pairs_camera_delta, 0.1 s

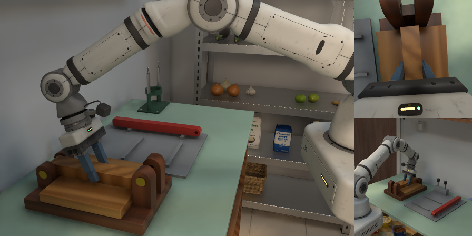R -189 129 791, 33 91 25, -29 35 -89, 44. Base. Camera 489, 1 -93 -37

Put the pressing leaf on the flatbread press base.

position x=+0 y=+0 z=+0 rotation rx=+0.1 ry=-0.1 rz=+0.4 grip=-12 | base forward=+0 left=+0 turn_left=+0.0
